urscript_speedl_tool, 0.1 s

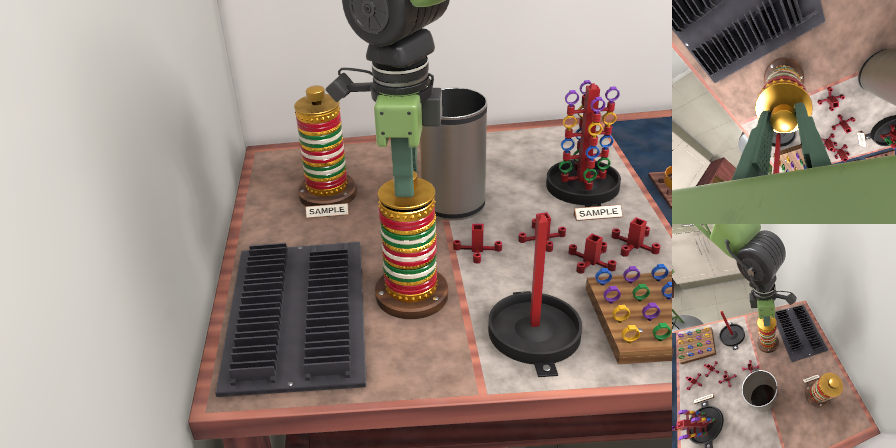R 40 489 777, 0 100 0, 19 0 98, 29. Base. Camera 1515, -6 57 82, 100 10 0

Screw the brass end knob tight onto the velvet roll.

speedl(in_tool([0.000, 0.000, 0.000, 0.00, 0.00, 0.54]), a=5)
rq_move(217)
set_base([0.000, 0.000, 0.00])
